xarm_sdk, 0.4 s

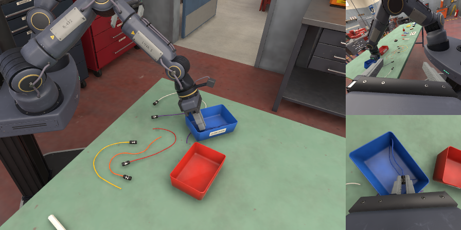R 620 -351 32, 34 -36 -87, -39 -90 22, 10. L 408 94 247, -25 -93 -29, -88 34 -33, 110. Camera 360 -997 674, 17 73 -66, 98 -21 2
right.set_servo_cartesian([619.9, -350.6, 31.7, 166.0, -26.4, -17.1])
right.set_gripper_position(81)
left.set_servo_cartesian([408.2, 93.7, 247.4, -131.2, -64.2, -156.7])
left.set_gripper_position(850)

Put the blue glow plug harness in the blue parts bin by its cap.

right.set_servo_cartesian([620.0, -350.8, 32.0, 166.1, -26.3, -17.1])
right.set_gripper_position(204)
left.set_servo_cartesian([408.1, 93.6, 247.3, -131.2, -64.1, -156.8])
